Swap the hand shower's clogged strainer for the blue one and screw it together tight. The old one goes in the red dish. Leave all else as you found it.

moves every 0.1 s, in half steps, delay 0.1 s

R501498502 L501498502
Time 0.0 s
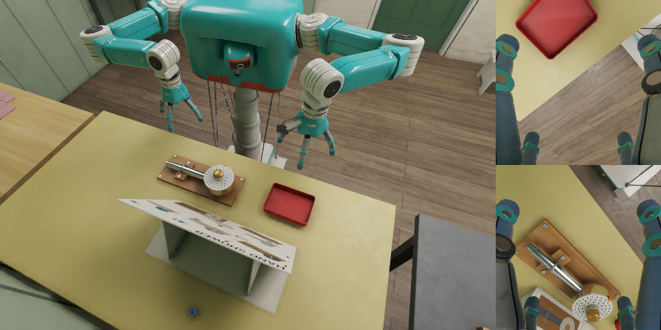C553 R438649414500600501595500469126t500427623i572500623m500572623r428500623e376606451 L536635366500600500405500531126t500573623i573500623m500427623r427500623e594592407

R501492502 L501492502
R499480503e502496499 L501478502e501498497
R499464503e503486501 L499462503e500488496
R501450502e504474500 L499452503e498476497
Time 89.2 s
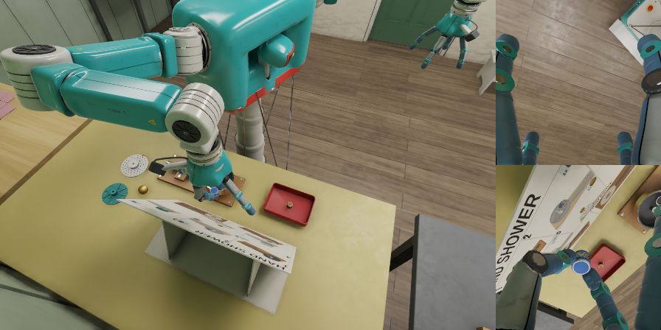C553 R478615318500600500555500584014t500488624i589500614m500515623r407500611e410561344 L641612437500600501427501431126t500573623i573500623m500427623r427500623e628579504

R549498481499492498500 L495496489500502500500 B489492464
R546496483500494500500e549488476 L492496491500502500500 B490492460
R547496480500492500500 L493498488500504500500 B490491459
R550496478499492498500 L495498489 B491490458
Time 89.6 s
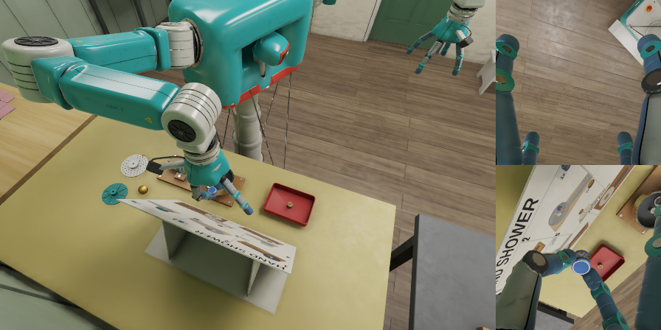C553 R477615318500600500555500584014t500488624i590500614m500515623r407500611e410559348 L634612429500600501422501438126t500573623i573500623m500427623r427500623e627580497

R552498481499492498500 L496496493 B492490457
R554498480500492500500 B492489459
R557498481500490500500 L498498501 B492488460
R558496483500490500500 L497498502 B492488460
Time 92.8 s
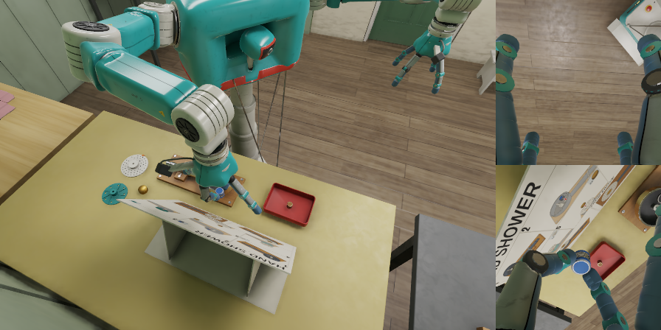C553 R481617321500600499553500585014t500488624i590500614m500515623r407500611e422562364 L617612413500600501411501455126t500573623i573500623m500427623r427500623e628579481

R478550566
R474560578
R472564584e447506510
R472564584
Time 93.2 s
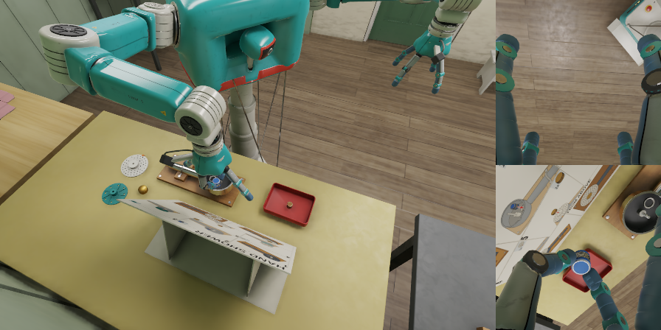C553 R476630336500600499553501585014t500488624i590500614m500515623r407500611e410564366 L617612413500600501411501454126t500573623i573500623m500427623r427500623e628579481

R474564585
R472564584
R472564584
R472564584
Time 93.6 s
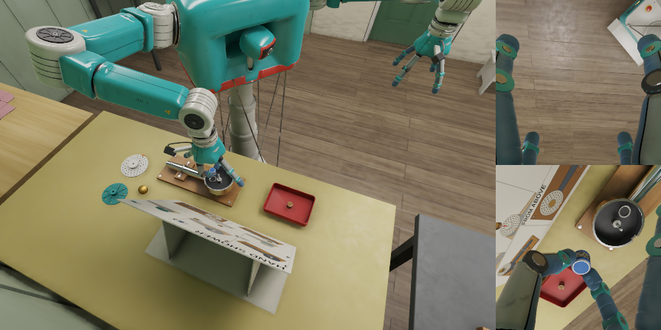C553 R470645355500600500553500585014t500488624i590500614m500515623r407500611e401568367 L617612413500600501411501454126t500573623i573500623m500427623r427500623e628579481

R471564582e485516502
R477570572
R482576554
R488568534
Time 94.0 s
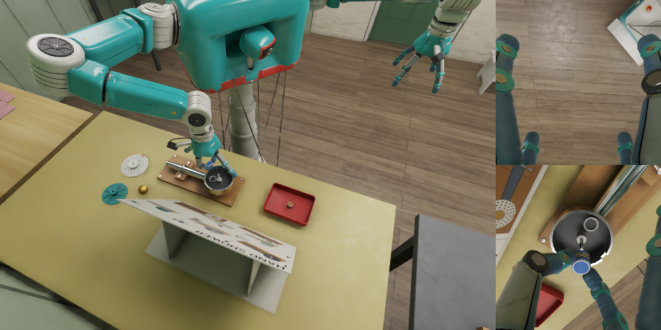C553 R465661370500600500553500585014t500488624i591500613m500515623r407500611e400574367 L617612413500600501411501454126t500573623i573500623m500427623r427500623e628579481

R495552515
R498528504
hold
hold
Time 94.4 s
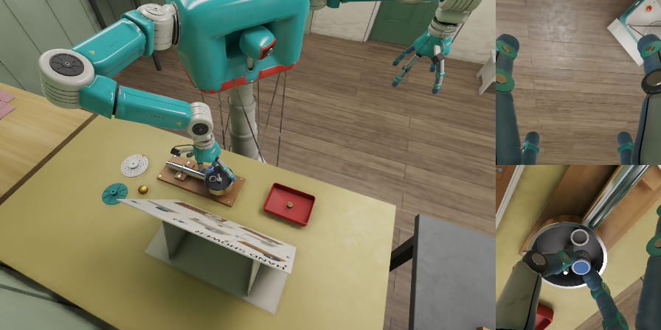C553 R464669372500600500552500585014t500488624i591500613m500515623r407500611e401578366 L617612413500600501411501454126t500573623i573500623m500427623r427500623e628579481

R499510498
R499524498
R499532498
R500532500
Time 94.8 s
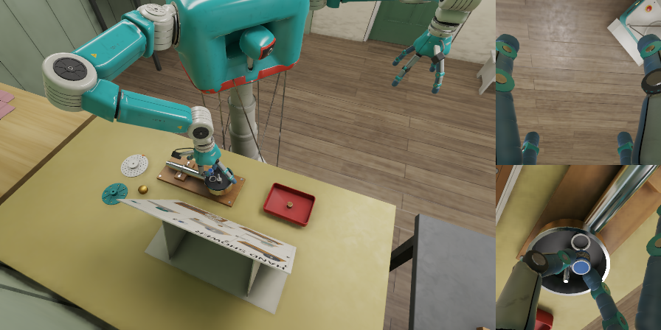C553 R464673372500600500553500585014t500488624i591500613m500515623r407500611e402581365 L617612413500600501411501454126t500573623i573500623m500427623r427500623e628579481

R501526502
R498518501
R498508501
hold
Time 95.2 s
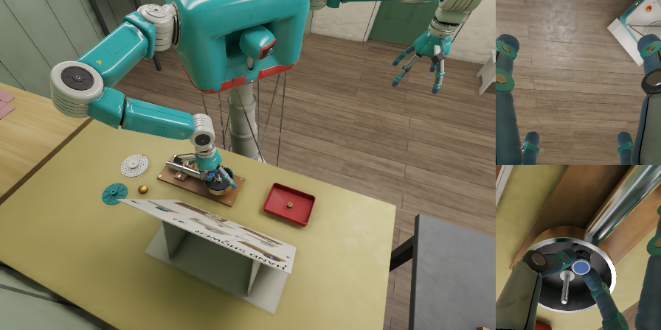C553 R464678372500600500553500585014t500488624i591500613m500515623r407500611e403584364 L617612413500600501411501454126t500573623i573500623m500427623r427500623e628579481

hold
R499498503
R499502503
R499506503
R498508501
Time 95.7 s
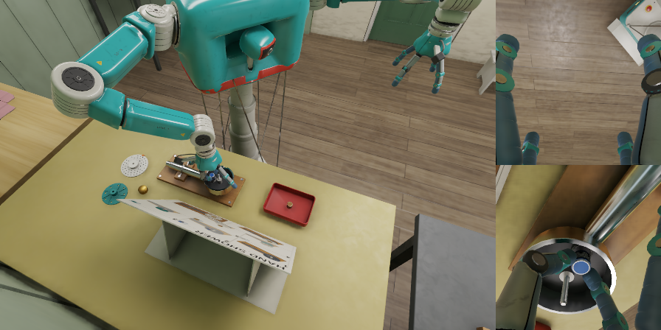C553 R464679372500600500552500585014t500488624i591500613m500515623r407500611e403585364 L617612413500600501411501454126t500573623i573500623m500427623r427500623e628579481

R498510501
R498510501
hold
hold
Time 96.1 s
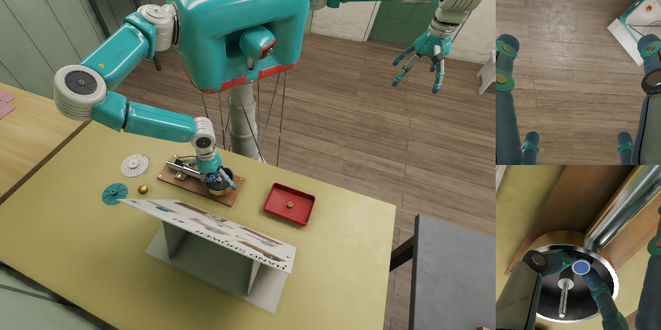C553 R464681372500600500553500585014t500488624i591500613m500515623r407500611e404587364 L617612413500600501411501454126t500573623i573500623m500427623r427500623e628579481

R501498502
hold
Rt500503498i501500499m500497499
Rt500501499m500499499
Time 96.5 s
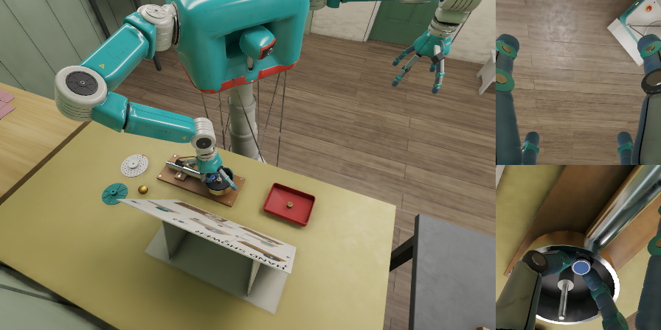C553 R464681372500600500553500585014t500488624i591500613m500515623r407500611e404587364 L617612413500600501411501454126t500573623i573500623m500427623r427500623e628579481

Rt500499500i501500500m500501500
Rt500498500i501500499m500502500
Rt500497500m500503500
Rt500496500m500503500
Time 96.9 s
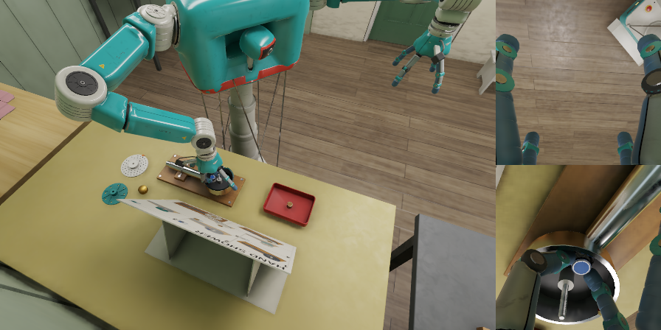C553 R464681372500600500553500585017t500486624i591500613m500517623r407500611e404587364 L617612413500600501411501454126t500573623i573500623m500427623r427500623e628579481

Rt500495500i502500498m500501500r499500499
Rt500497500i503500497r498500498
R498496501t500497500m500499500
R497488499i501500499
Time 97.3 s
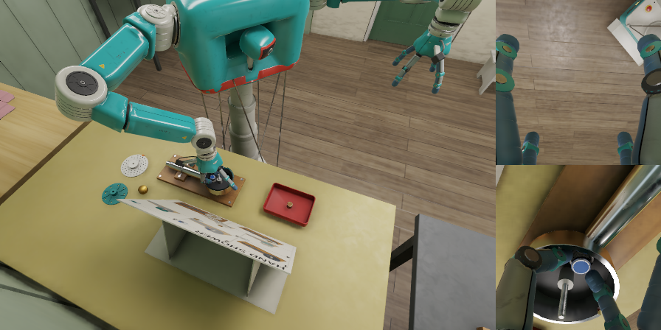C553 R464681372500600500552500585022t500483623i593500611m500519623r407500612e404587364 L617612413500600501411501454126t500573623i573500623m500427623r427500623e628579481

R498478501i501500499
R499460503i501500499
R499446503t500501500i502500499r497500497e492460505
R501448502i501500500e496464505
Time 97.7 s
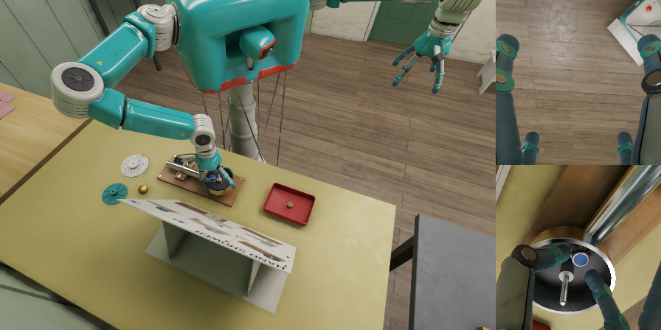C553 R464675372500600500553500585024t500481623i594500610m500518623r407500612e402581365 L617612413500600501411501454126t500573623i573500623m500427623r427500623e628579481

R501460502i501500499
R498476501r498500498
R498490501i501500499r496500496
Ri503500497
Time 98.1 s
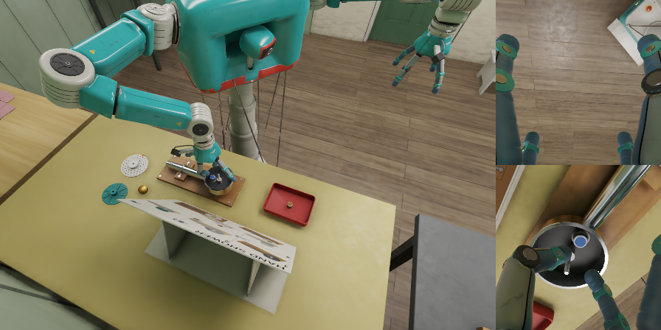C553 R464668372500600500552500585023t500482623i594500611m500518623r408500612e401578366 L617612413500600501411501454126t500573623i573500623m500427623r427500623e628579481

Ri503500497
Ri503500497r497500497
Rt500495502i501500499m500505502r499500499
Rt500479505i494500504m500521505r505500504
Rt500462504i486500509m500540503r513500508
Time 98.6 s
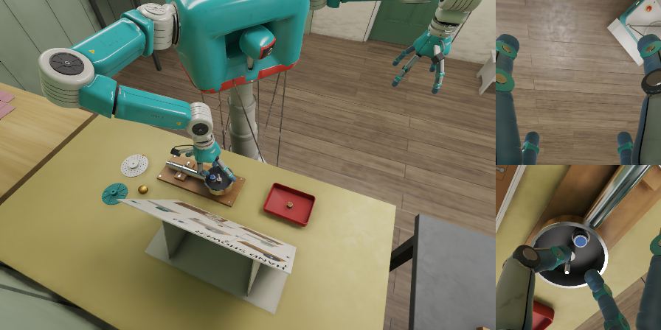C553 R464668372500600500553500585029t500479625i593500611m500521625r409500613e401578366 L617612413500600501411501454126t500573623i573500623m500427623r427500623e628579481

Rt500456498i482500510m500546498r516500509
Rt500466495i487500507m500535495r514500507
Ri494500502m500520495
Ri500500499
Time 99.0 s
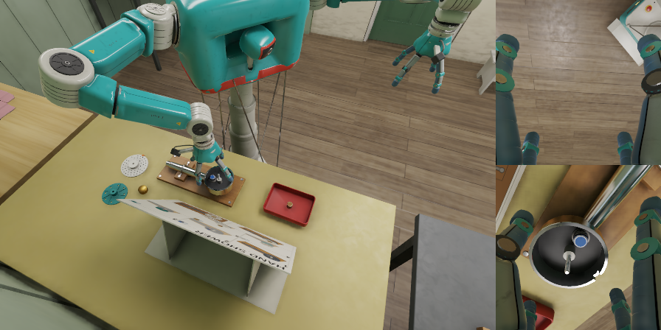C553 R464668372500600500553500585123t500431625i571500625m500567625r425500623e401578366 L617612413500600501411501454126t500573623i573500623m500427623r427500623e628579481

Ri502500498r501500500
R498496501t500502499i501500497m500499499r503500500
R496484500t500511500i493500497m500490500r511500500
R491468501t500512500i492500497m500489500r512500500
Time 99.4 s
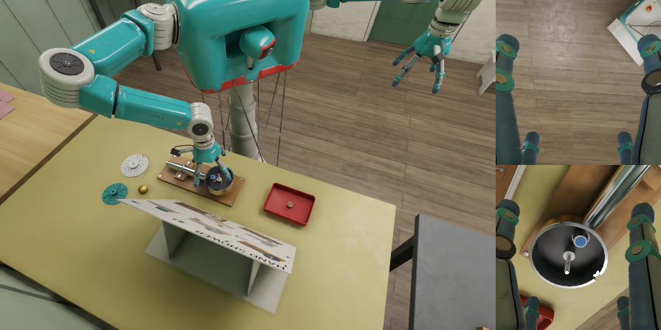C553 R464668372500600500553500585126t500429623i568500626m500571623r429500624e400577366 L617612413500600501411501454126t500573623i573500623m500427623r427500623e628579481

R471466499t500511500i494500498m500489500r511500500
R446474496t500507500i491500499m500490500r510500500
R419484495t500505500i489500500m500489500r511500500
R401492494501498502500t500505500i489500500m500489500r510500500
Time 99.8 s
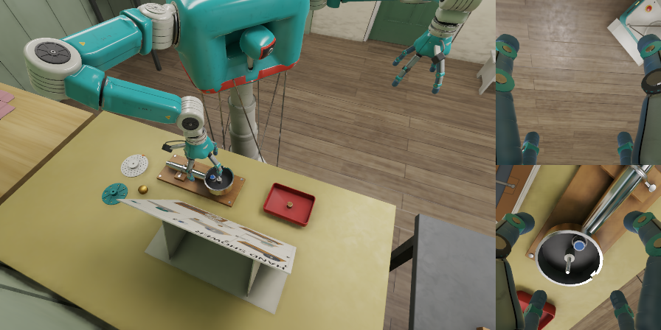C553 R455662371501600500552500585100t500443624i557500624m500556624r444500624e388573373 L617612413500600501411501454126t500573623i573500623m500427623r427500623e628579481

R396496492t500506500i489500500m500489500r510500500
R395498491t500507500i491500500m500491500r504500500
R392498490t500507500i496500500m500496500r504500500
R394498489500498500500t500508500i497500500m500497500r504500500
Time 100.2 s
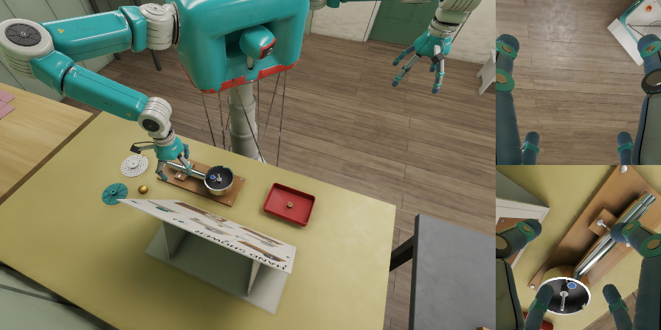C553 R432662369500600500552500586080t500451624i544500624m500544624r454500624e370570389 L617612413500600501411501454126t500573623i573500623m500427623r427500623e628579481

R395498491t500499499i496500499m500495499r504500499
R393496492t500498500i498500500m500498500r501500500
R393496492t500501500i499500500m500499500r501500500
R392498490t500505500i497500500m500497500r503500500
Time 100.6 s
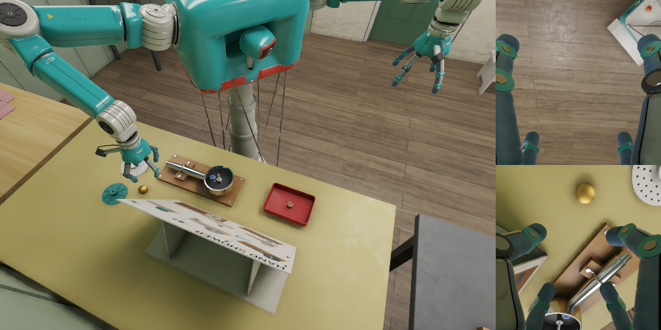C553 R409661366500600500551500586075t500452623i542500623m500541623r457500623e360566406 L617612413500600501411501454126t500573623i573500623m500427623r427500623e628579481

R395498488498498501500i501500500m500501500r501500500e479494556
R399500490i497500499m500497499r504500499e483498548
R412512492500498500500i501500500m500502500r499500500
R427530494t500501500r499500500
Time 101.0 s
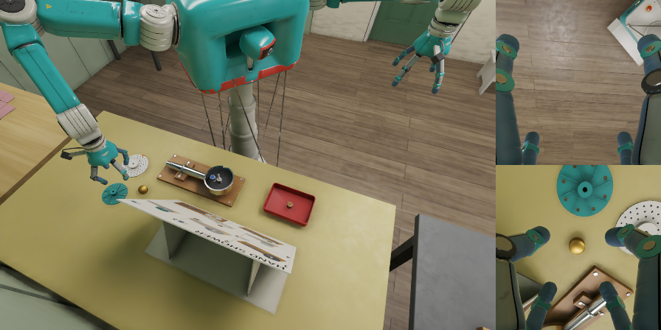C553 R386662364500600500551500586069t500457623i540500623m500540623r460500623e357565415 L617612413500600501411501455126t500573623i573500623m500427623r427500623e628579481

R452550495
R472566497
R487564499
R497548499
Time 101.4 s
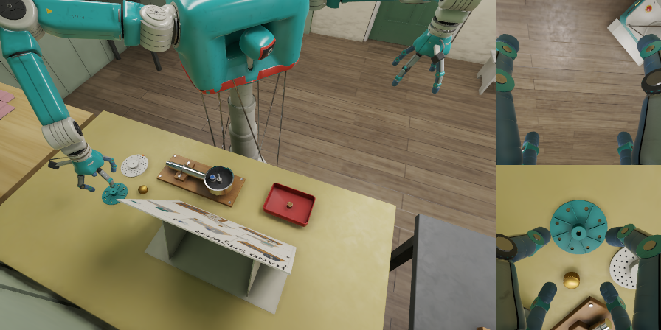C553 R377674363500600500550500587070t500458623i541500623m500542623r458500623e359568408 L617612413500600501411501454126t500573623i573500623m500427623r427500623e628579481

R501526502
R499508503498498501500
hold
R500496500500500500500
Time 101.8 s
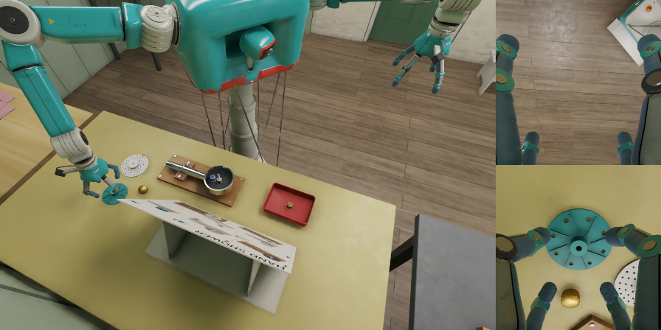C553 R377680363500600500549500587070t500458623i541500623m500542623r458500623e360569405 L617612413500600501411501454126t500573623i573500623m500427623r427500623e628579481

R500496500
Rt500503500i497500500m500497500r503500500
Rt500511500i489500500m500489500r511500500
R501500502t500512500i488500500m500488500r512500500
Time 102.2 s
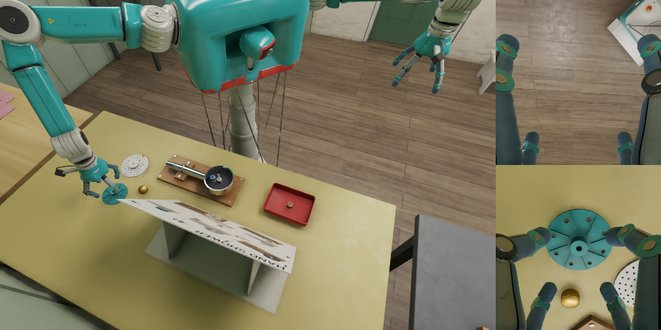C553 R377680363500600500549500587067t500460623i540500623m500540623r460500623e360569405 L617612413500600501411501454126t500573623i573500623m500427623r427500623e628579481

R501502502t500513500i488500500m500488500r512500500
R501504502t500504500i497500500m500496500r504500500
R501504502t500506498i491500498m500491498r508500498
R501506502t500504500i495500500m500494500r505500500
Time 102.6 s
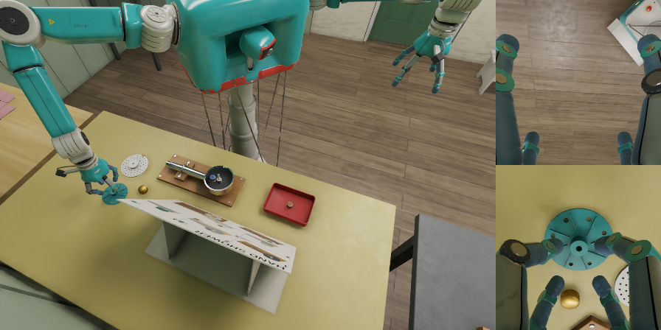C553 R377681363500600500549500587043t500472623i529500623m500529623r471500623e360569404 L617612413500600501411501454126t500573623i573500623m500427623r427500623e628579481

R501506502i495500500
R501506502t500502499i496500499m500496499r504500499
R501506502t500501500i499500500m500499500r501500500
R501506502r501500500
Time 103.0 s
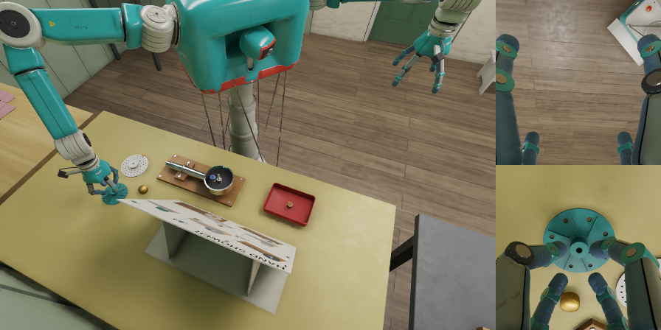C553 R377683363500600500549500587032t500477622i522500622m500522623r477500622e361570403 L617612413500600501411501454126t500573623i573500623m500427623r427500623e628579481

R500506500
R500504500
R500502500
R500502500
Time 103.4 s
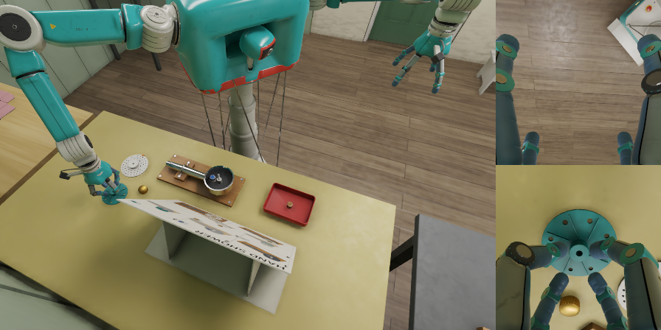C553 R378684363500600500549500587033t500477623i523500623m500523623r477500623e361571402 L617612413500600501411501454126t500573623i573500623m500427623r427500623e628579481

R501510502
R499522503t500502500i498500500m500498500r502500500
R498524501t500505500i496500500m500495500r504500500
R500518500t500505500i496500500m500495500r504500500
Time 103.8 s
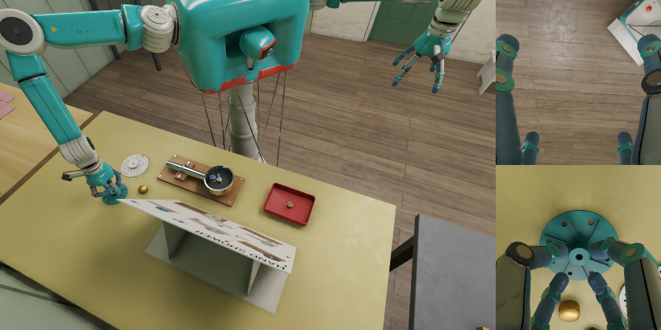C553 R378688363500600500550500587031t500478623i522500623m500522623r478500623e363573399 L617612413500600501411501454126t500573623i573500623m500427623r427500623e628579481

R500510500t500505500i495500500m500495500r504500500
Rt500505500i495500500m500495500r504500500
Rt500505500i495500500m500495500r504500500
Rt500501500i495500500m500494500r504500500
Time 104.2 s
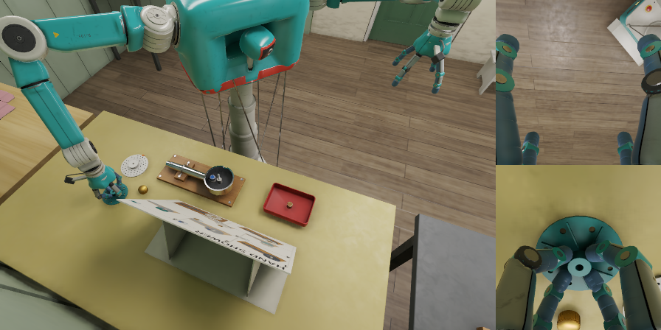C553 R378690363500600500549500587019t500484623i517500623m500517624r482500623e363574397 L617612413500600501411501454126t500573623i573500623m500427623r427500623e628579481

R498490501t500499499i500500499m500499499r505500500
R500482500i501500499m500500499r503500500
R501476502t500507497i491500496m500491496r506500497
R499470503t500512495i483500493m500483492r513500492
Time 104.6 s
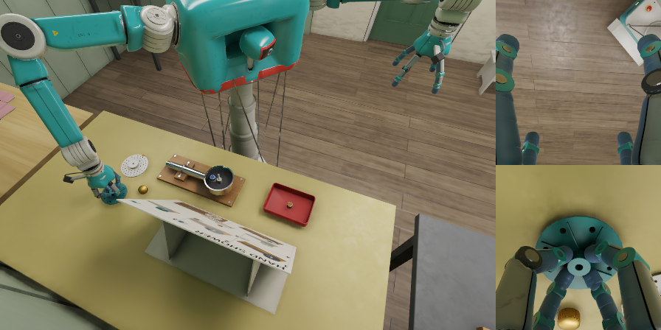C553 R378688363500600500550500587020t500483623i518500623m500517624r485500624e362572400 L617612413500600501411501454126t500573623i573500623m500427623r427500623e628579481

R499478503i483500493m500483492
R500490500i485500493r513500493
hold
Ri485500492r512500494
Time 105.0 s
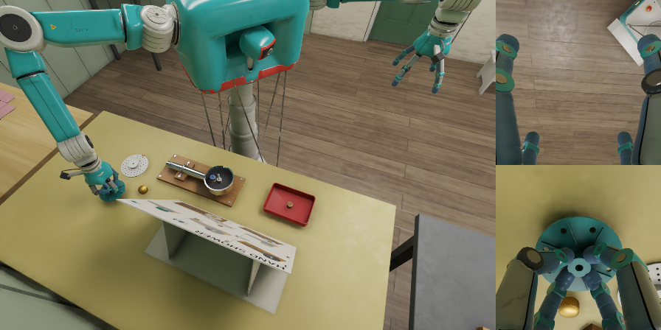C553 R378684363500600500549500587016t500485623i516500623m500515623r486500622e361571401 L617612413500600501411501454126t500573623i573500623m500427623r427500623e628579481

hold
R499484503
R499466503
R501442502
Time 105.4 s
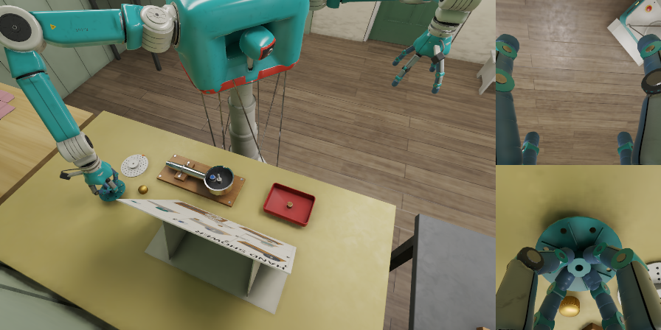C553 R378682363500600500549500587016t500485623i516500623m500515623r486500622e360569404 L617612413500600501411501454126t500573623i573500623m500427623r427500623e628579481

R503422501
R515420502
R531432504t500512495i483500491m499482491r514500493
R553452505t500511495m499483492r513500494
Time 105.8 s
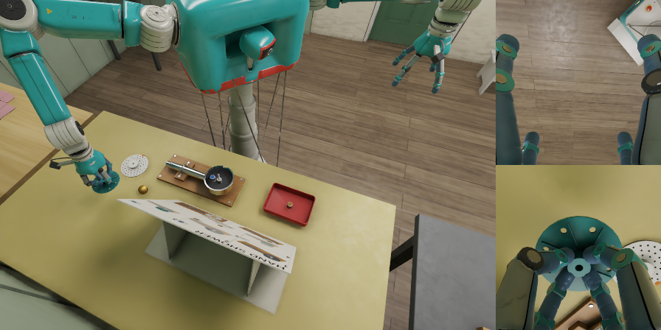C553 R380667363500600500549500587016t500485623i516500623m500515623r486500622e358565414 L617612414500600501411501454126t500573623i573500623m500427623r427500623e628579481

R574472505i485500492m499484492r511500494
R589486505m499484492
R599494506502500499500m499484491
R600498508
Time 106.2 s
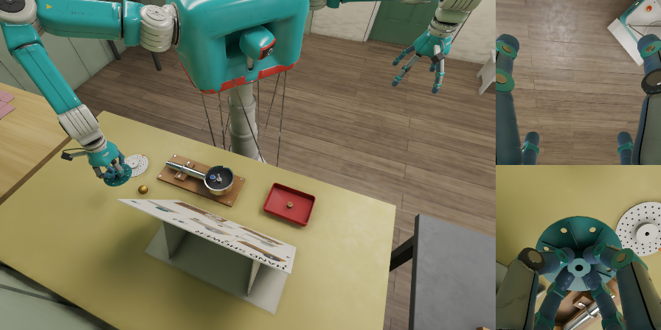C553 R397662364500600500549500587016t500486623i515500623m500515624r486500622e360566408 L617612413500600501411501454126t500573623i573500623m500427623r427500623e628579481

R602498509
R602498509
R601498507m499484492r511500495e546512426
R600498508m499484492e556512424
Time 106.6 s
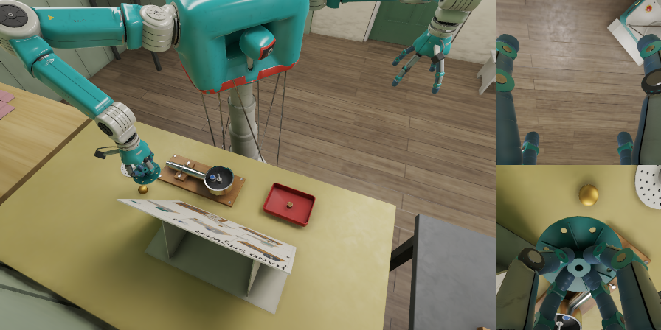C553 R420662366500600500549500587016t500486623i515500623m500515623r486500622e367569393 L617612413500600501411501454126t500573623i573500623m500427623r427500623e628579481

R601496507m499484492
R601498510m498484492
R601498510m498484492
R602498509m498484492
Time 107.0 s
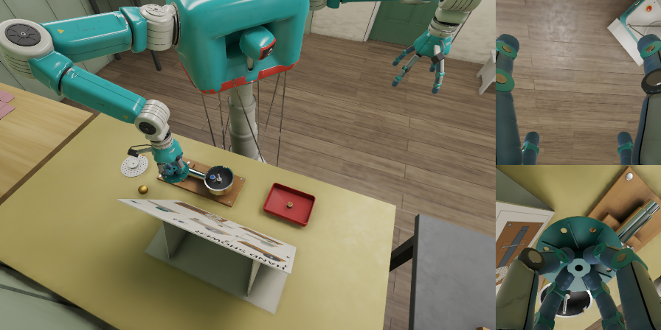C553 R442662367500600500549500587016t500486623i515500623m500515623r486500623e382573377 L617612413500600501411501454126t500573623i573500623m500427623r427500623e628579481

R602498509m498484492
R592504508m498484492
R583512507m498484491
R555520505m498484491r511501495
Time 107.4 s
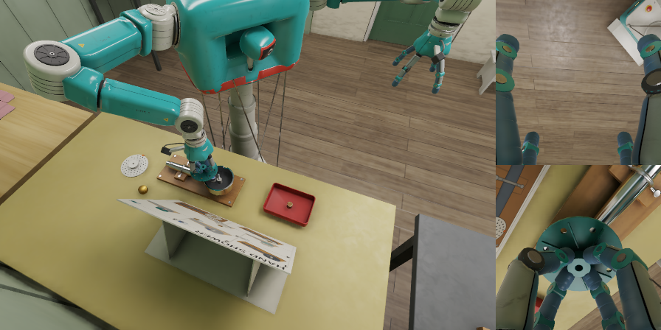C553 R464663369500600501549500587016t500486623i515500623m500515623r486500623e401577366 L617612413500600501411501454126t500573623i573500623m500427623r427500623e628579481

R528526503499500498500m498484492r511501495
R509518504m498484492r511501495
R501506502m498484492r511501495
Ri485501492m497484492r511501495
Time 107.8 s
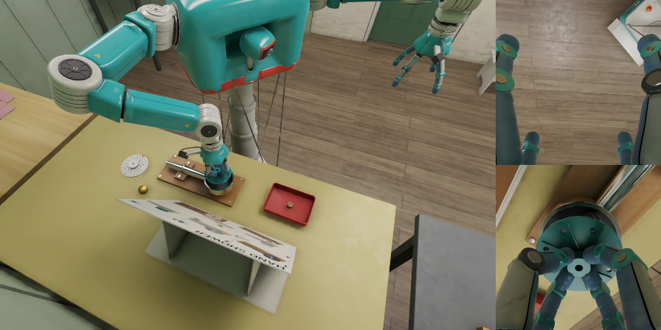C553 R470668370500600500549500587016t500486623i515500623m500515623r485500623e405581364 L617612413500600501411501454126t500573623i573500623m500427623r427500623e628579481

Ri485501492m497484492r511501495
Ri485501492m497484492r511501495
R498500501i485501492m497484492r511501495
R499506503i485501492m497484492r511501495
